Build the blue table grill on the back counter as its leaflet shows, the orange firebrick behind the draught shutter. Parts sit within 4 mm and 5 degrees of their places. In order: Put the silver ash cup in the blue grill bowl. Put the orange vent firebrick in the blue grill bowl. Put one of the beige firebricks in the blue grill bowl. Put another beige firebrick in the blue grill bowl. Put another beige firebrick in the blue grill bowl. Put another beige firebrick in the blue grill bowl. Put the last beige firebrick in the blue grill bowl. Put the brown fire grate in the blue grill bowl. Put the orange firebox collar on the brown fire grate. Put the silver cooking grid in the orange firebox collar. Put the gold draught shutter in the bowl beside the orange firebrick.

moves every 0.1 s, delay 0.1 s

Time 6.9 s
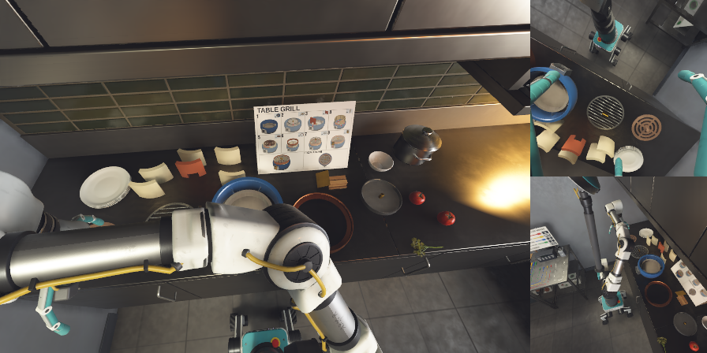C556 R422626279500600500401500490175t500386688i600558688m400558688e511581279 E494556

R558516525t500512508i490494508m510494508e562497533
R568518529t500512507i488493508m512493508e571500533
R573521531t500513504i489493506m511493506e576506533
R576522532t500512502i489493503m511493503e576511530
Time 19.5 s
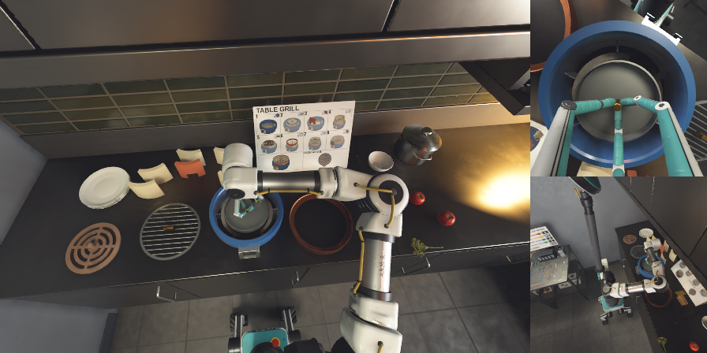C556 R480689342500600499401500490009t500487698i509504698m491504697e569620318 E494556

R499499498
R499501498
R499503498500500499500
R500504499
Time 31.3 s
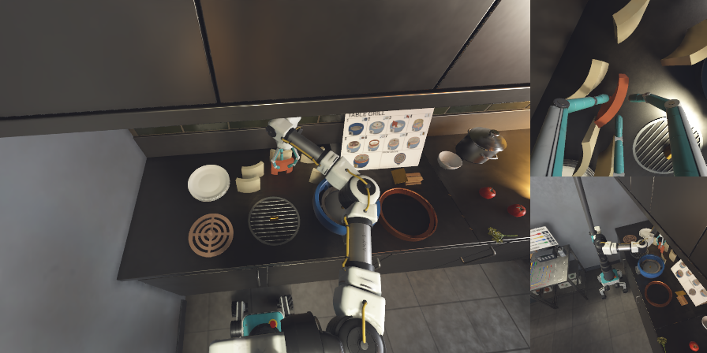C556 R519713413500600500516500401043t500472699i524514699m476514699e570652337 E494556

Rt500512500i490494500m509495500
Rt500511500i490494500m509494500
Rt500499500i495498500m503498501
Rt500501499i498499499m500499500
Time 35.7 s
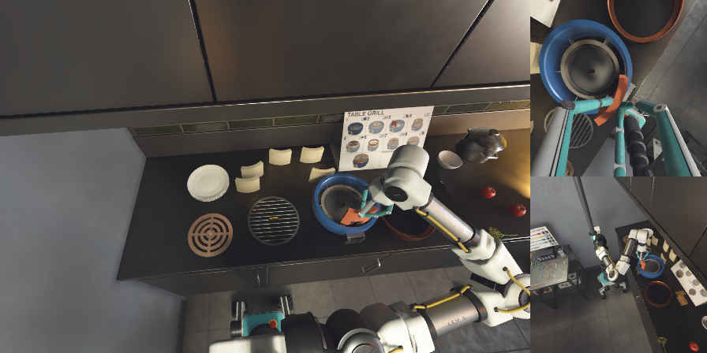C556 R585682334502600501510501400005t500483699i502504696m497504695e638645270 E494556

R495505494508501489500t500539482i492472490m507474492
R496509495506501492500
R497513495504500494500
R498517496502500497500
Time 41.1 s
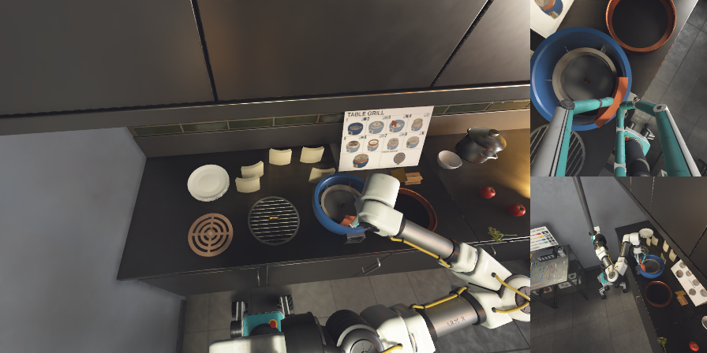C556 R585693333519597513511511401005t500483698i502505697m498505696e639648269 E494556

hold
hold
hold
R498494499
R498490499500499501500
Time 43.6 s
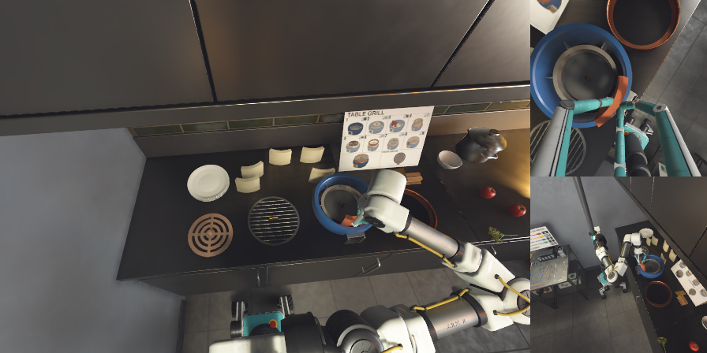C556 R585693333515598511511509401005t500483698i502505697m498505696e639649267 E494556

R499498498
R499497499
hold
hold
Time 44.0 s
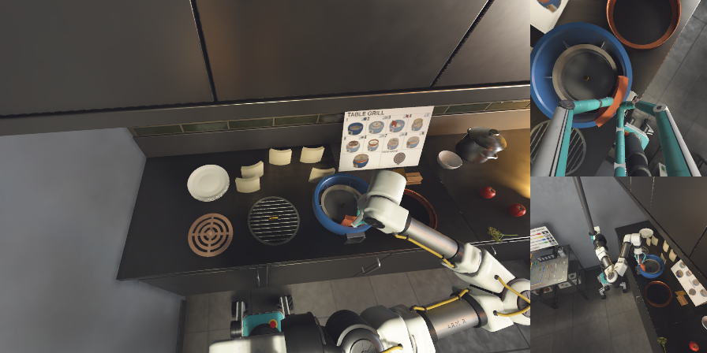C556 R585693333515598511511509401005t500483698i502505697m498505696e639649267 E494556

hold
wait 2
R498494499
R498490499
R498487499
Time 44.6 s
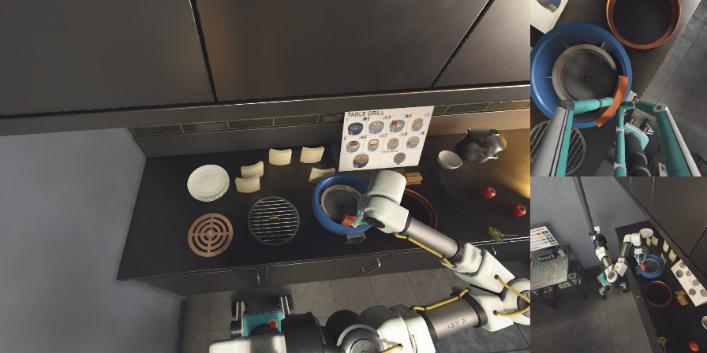C556 R585692333515598511511509401005t500483698i502505697m498505696e639649267 E494556

R499487499
R499490499
hold
hold
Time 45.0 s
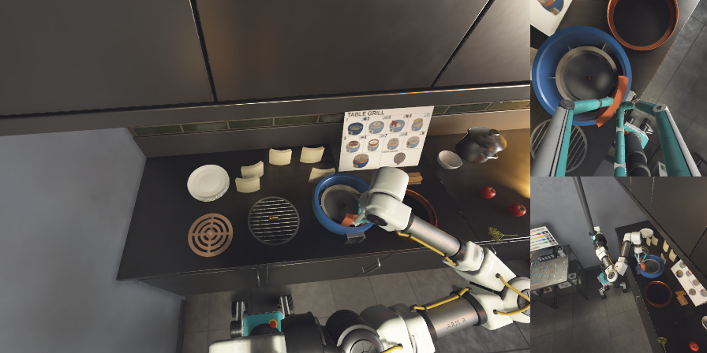C556 R585689333515598511511509401005t500483698i502505697m498505696e639648268 E494556

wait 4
R498498498
R498501498500499501500
R498503498
R499505498
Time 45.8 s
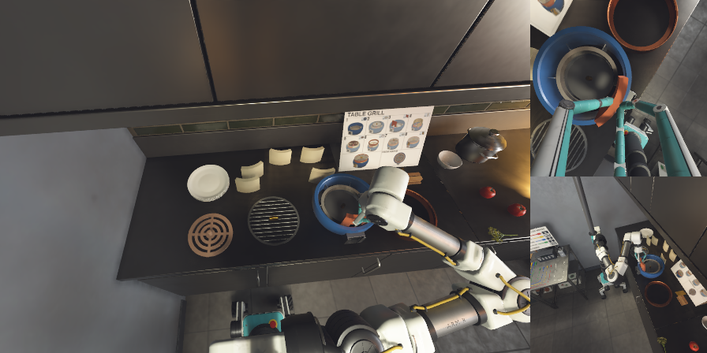C556 R585690333514598511512509401005t500483698i502505697m498505696e639648268 E494556

R499505498
R499505499
R498504499
R498504499
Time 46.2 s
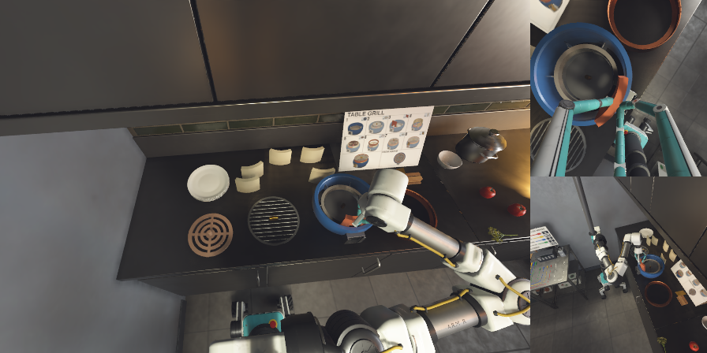C556 R585692333514598511512509401005t500483698i502505697m498505696e639649267 E494556

R498504499
R499505499
R499498498
hold
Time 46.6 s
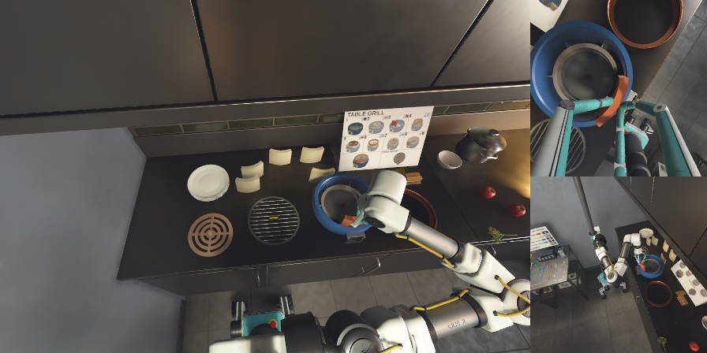C556 R585693333514598511512509401005t500483698i502505697m498505696e640649267 E494556

hold
hold
hold
hold
R499494498
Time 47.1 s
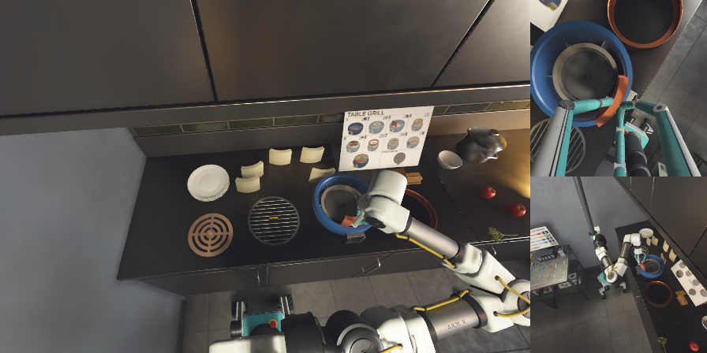C556 R585693333513598511512509401005t500483698i502505697m498505696e640649266 E494556

R499490498
R499487499501501499500
R498486500
hold
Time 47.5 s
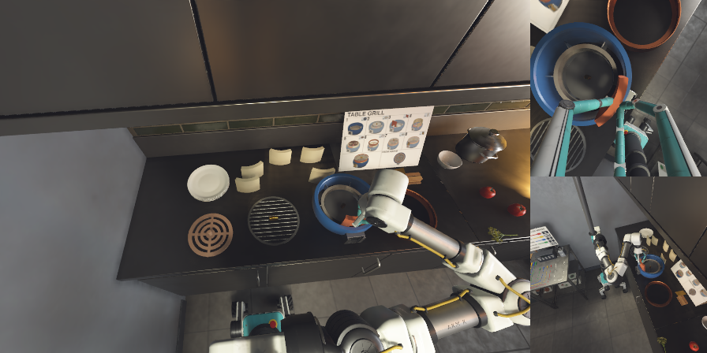C556 R585691333514598511512509401005t500483698i502505697m498505696e639648267 E494556

hold
hold
R499497498
hold
hold
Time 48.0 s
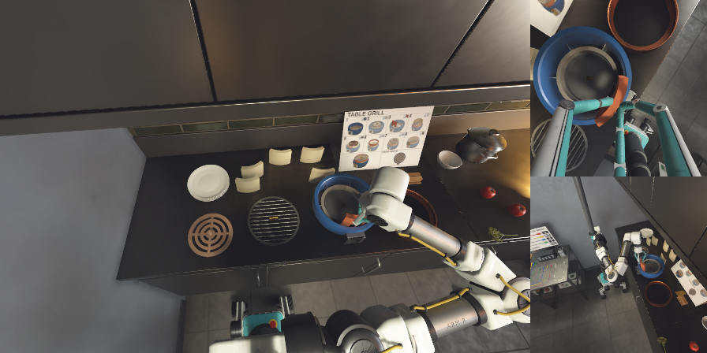C556 R585689333514598511511510401005t500483698i502505697m498505696e639648268 E494556

hold
R499499499
R499501499500501499500
R499503499
R498505499
R498505499
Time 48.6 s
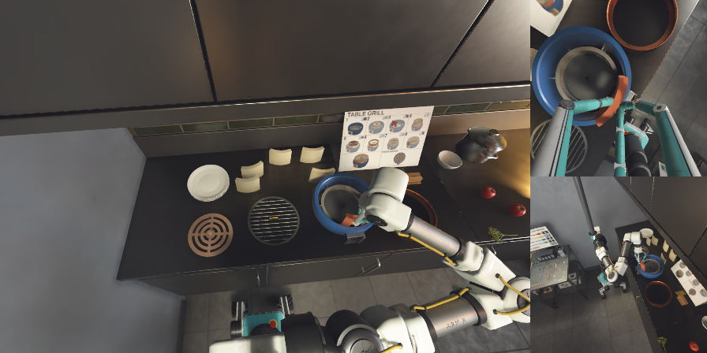C556 R585690333515598511511509401005t500483698i502505697m498505696e639648268 E494556

R498505499
R499504499
R499505498
R499505498
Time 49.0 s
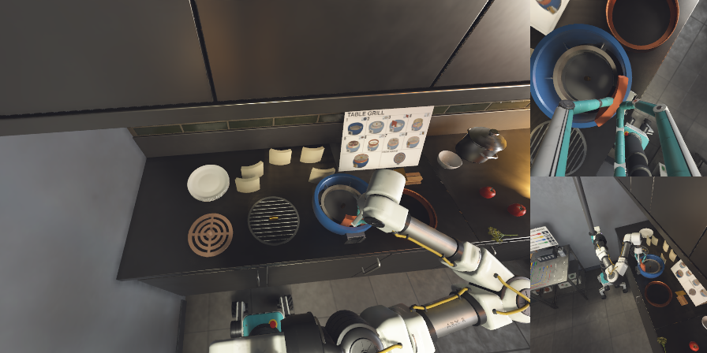C556 R585693333515598511511509401005t500483698i502505697m498505696e639649267 E494556

R499505498
R499498499
hold
hold
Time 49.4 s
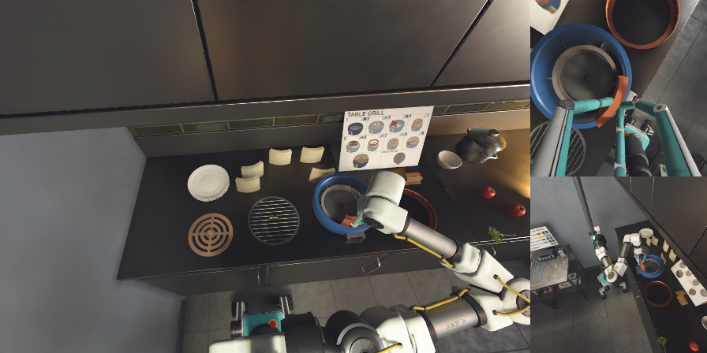C556 R586693333515598511510510401005t500483698i502505697m498505696e639649268 E494556

hold
hold
hold
R498494498
R498490498
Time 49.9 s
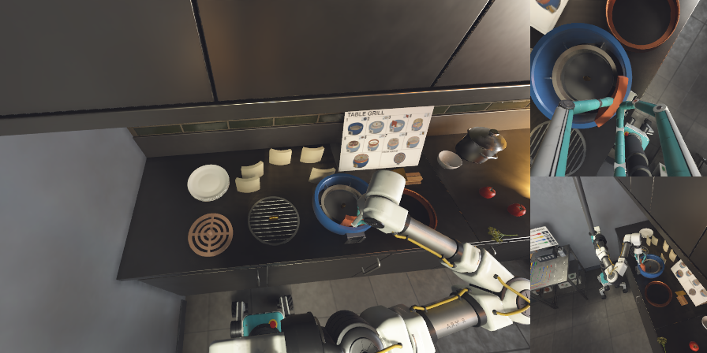C556 R586693333515598511511509401005t500483698i502505697m498505696e639649267 E494556

R498487498
R498487498500499501500
R498490498
hold
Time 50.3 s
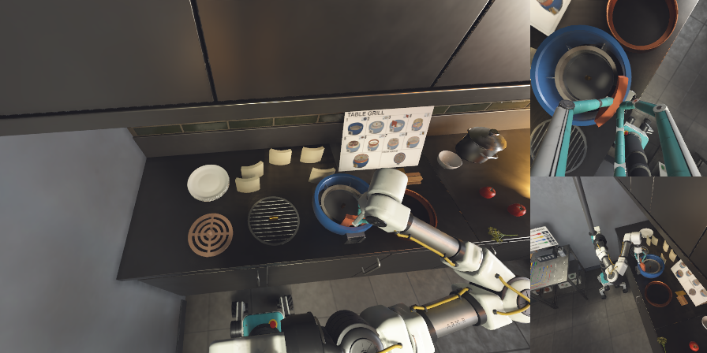C556 R585690333515598511511509401005t500483698i502505697m498505696e639648268 E494556

hold
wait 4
R499499499501500499500
R499501500
R499503500
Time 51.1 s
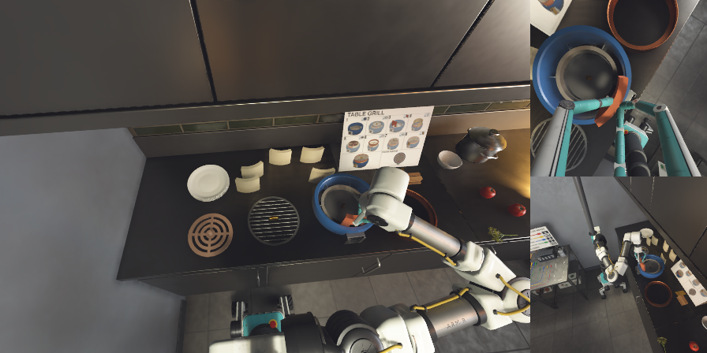C556 R585689333515598511511509401005t500483698i502505697m498505696e639648268 E494556

R499504500
R499504499
R499505498
R499505498
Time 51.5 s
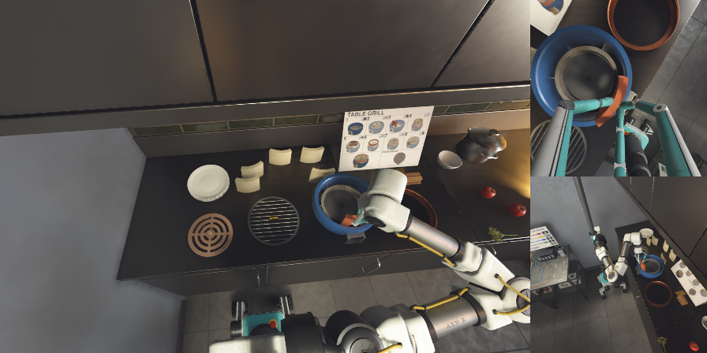C556 R585691333515598511511510401005t500483698i502505697m498505696e639649267 E494556

R499505499
R498504499
R499498499
hold
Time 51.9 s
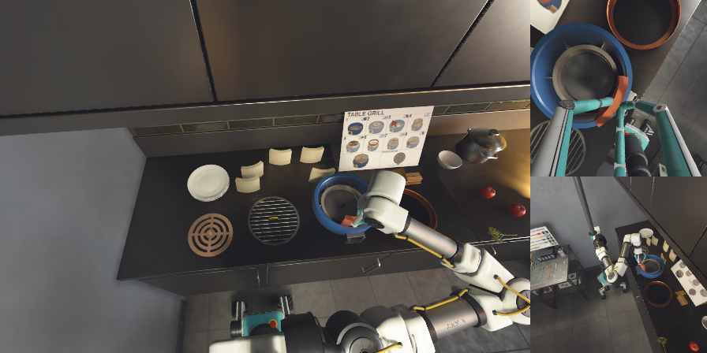C556 R585693333515598512511510401005t500483698i502505697m498505696e639649267 E494556

hold
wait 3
R498497498
R498494498
R498490499
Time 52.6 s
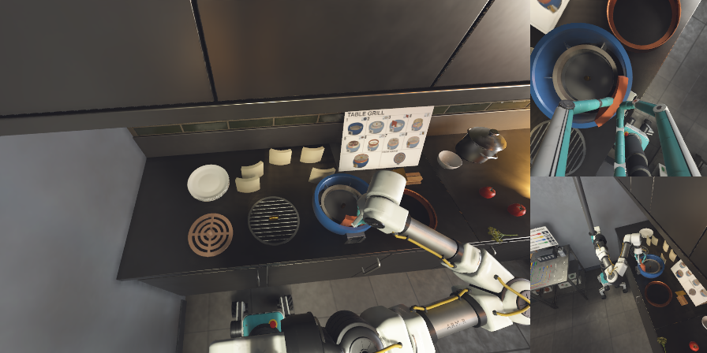C556 R585693333515598511511510401005t500483698i502505697m498505696e639649267 E494556

R498487499
R498487499
R498490498
hold
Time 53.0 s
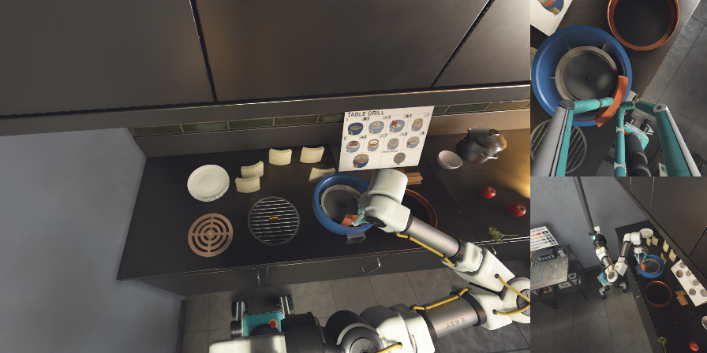C556 R585690333515598511511510401005t500483698i502505697m498505696e639648268 E494556

hold
hold
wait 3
R500498500497500502500
R501499501494500504500
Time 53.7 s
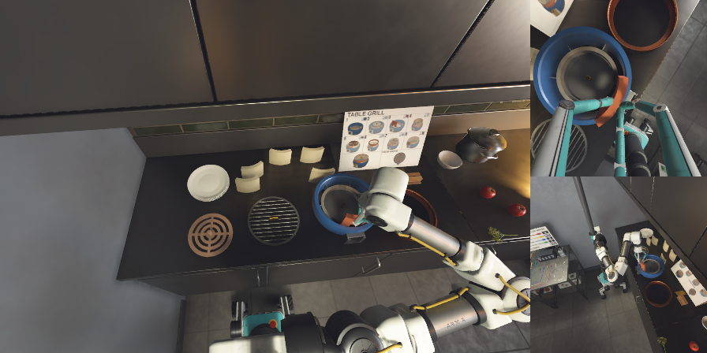C556 R585689333515598511511510401005t500483698i502505697m498505696e639648268 E494556

R502500502492500506500
R502500502492500507500
hold
R500498500
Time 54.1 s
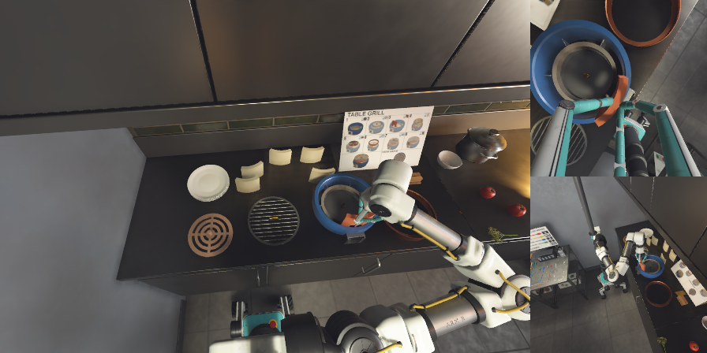C556 R586690333508600502511501401005t500483698i502505697m498505696e639648269 E494556

R499498499
R499498499500500500500
hold
hold
hold
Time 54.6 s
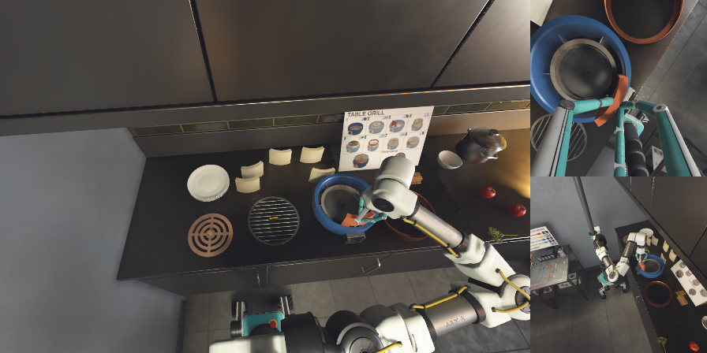C556 R586690333507600501511500401005t500483698i502505697m498505696e639648269 E494556

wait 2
R499499498
R499501498499499501500
R499503498499499502500
R499504498
R499505498
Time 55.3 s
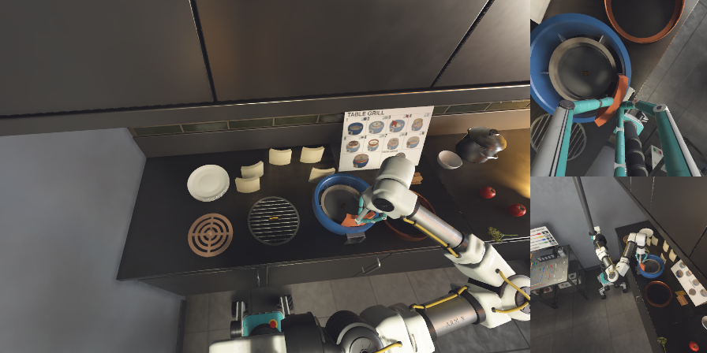C556 R586691333505600500512499401005t500483698i502505697m498505696e639649268 E494556

R499505498
R499505498
R499505499
R499505499
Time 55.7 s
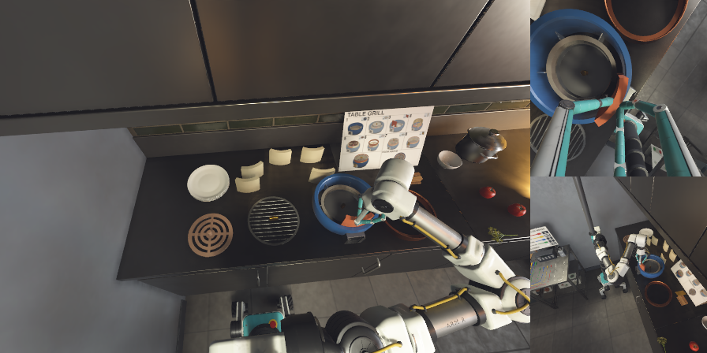C556 R586694333505600500512499401005t500483698i502505697m498505696e639649267 E494556

R499505499
R498505499
R498505499
R498505499
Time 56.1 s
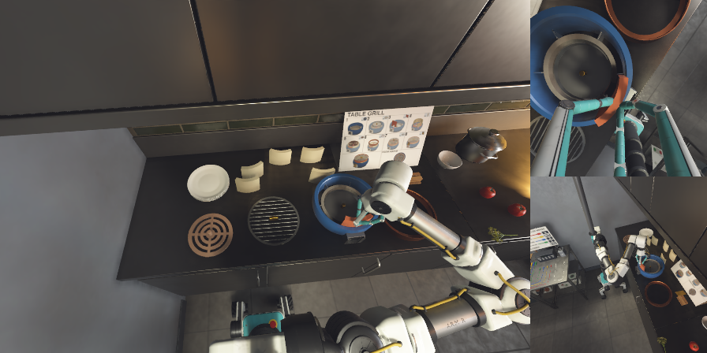C556 R586696333505600500512499401005t500483698i502505697m498505696e639650267 E494556

R499505499
R499505499
R499505499
R499505499
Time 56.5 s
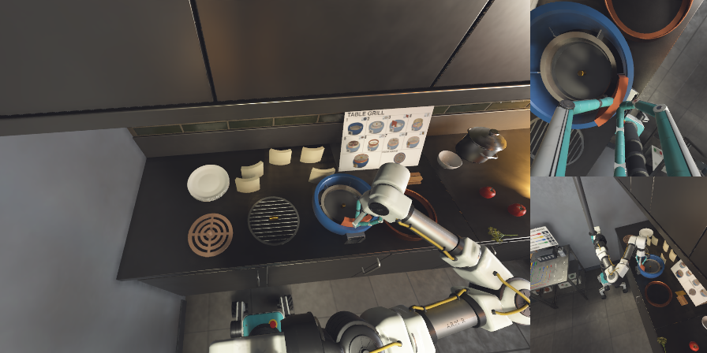C556 R586699333505600500512499401005t500483698i502505697m498505696e639650266 E494556

R499505499
R498505499
R498505499
R499503499
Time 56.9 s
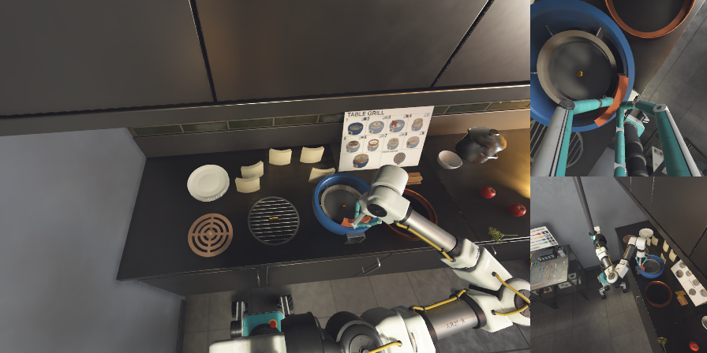C556 R586701333505600500512499401005t500483698i502505697m498505696e639651266 E494556

R499498499
hold
hold
hold
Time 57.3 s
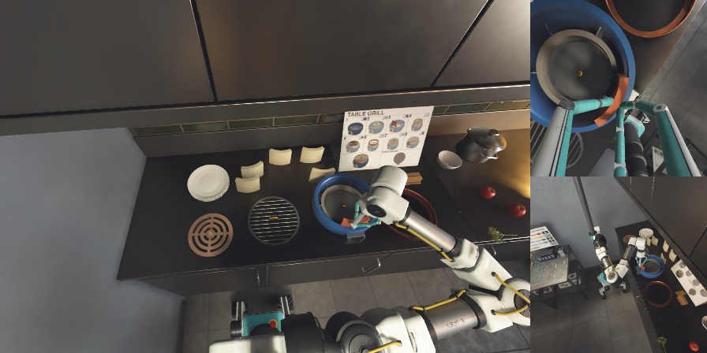C556 R586701334505600500512499401005t500483698i502505697m498505696e640651266 E494556

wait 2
R499497499t500535484i489479491m510481492
Rt500517494i495491497m504492497
R499496499t500499500i501500500m500499500
R499493499i501500500m499500500
R498483499t500498500i502500500m498500500
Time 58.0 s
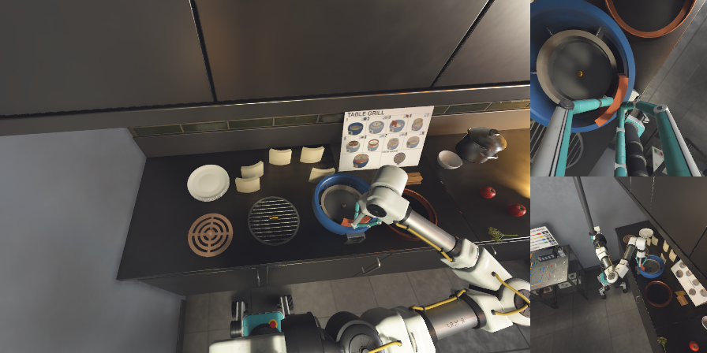C556 R586701334505600500512499401010t500481699i504506697m497506697e640651266 E494556

R496473502t500499500i502500500m498500500
R485471517501501500500t500497500i503501500m497501500
R473476533501501500500t500490501i514507501m486507502
R461486549502502501500t500485500i520509501m480509502
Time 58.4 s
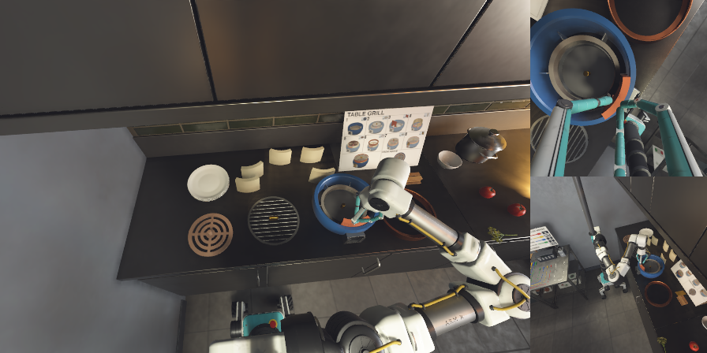C556 R582693339505600501511500401021t500476699i510509698m490509697e637648274 E494556

R455494557502502501500t500487500i519508501m481508502
R452500561503503501500t500494500e470490558
R451502562503503501500t500500501m495502501e467489555
R451502562504503502500t500502501
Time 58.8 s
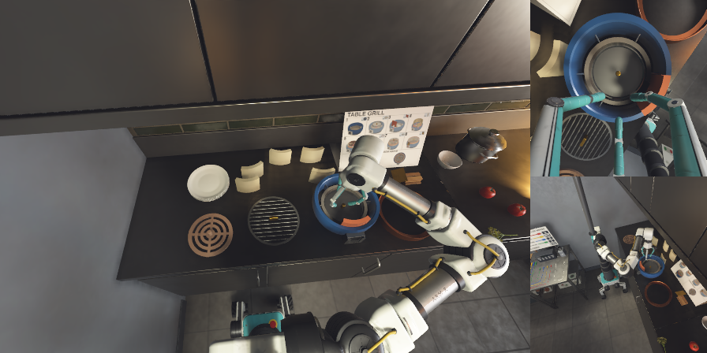C556 R567692359504600502508502400055t500464699i528517699m472517699e627644295 E494556

R451502562504503502500
R452502561504502502500t500501500i501500501
R452503561504502501500
R452503562504502501500e452497544
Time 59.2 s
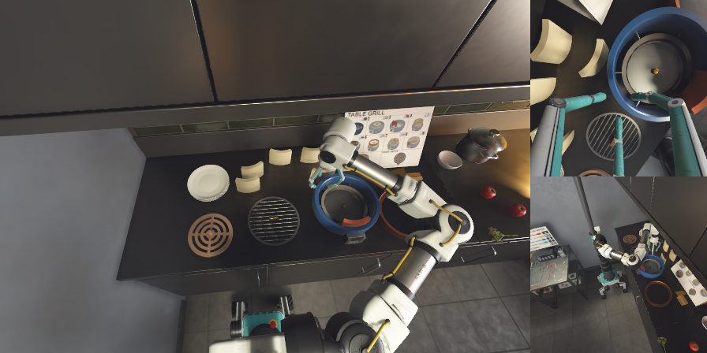C556 R551693380502600505505505400055t500466700i530517700m471517700e612642312 E494556

R452503562504503501500
R452502562504503502500
R452502562504503502500
R452502562504503502500
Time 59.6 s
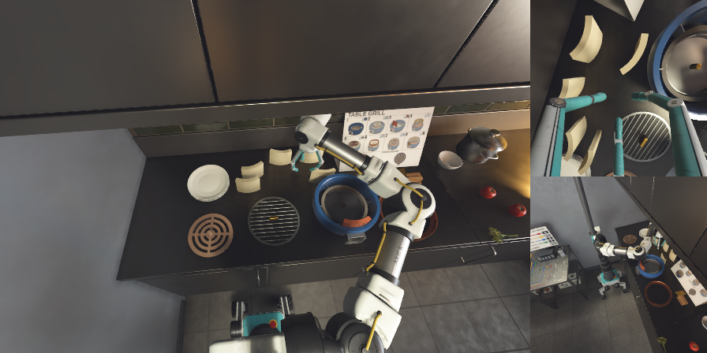C556 R535694401500600508502508400055t500466700i530517700m471517700e593641326 E494556

R452503561505503502500e430498531
R454504558
R459506552505502501500
R471512537504502501500
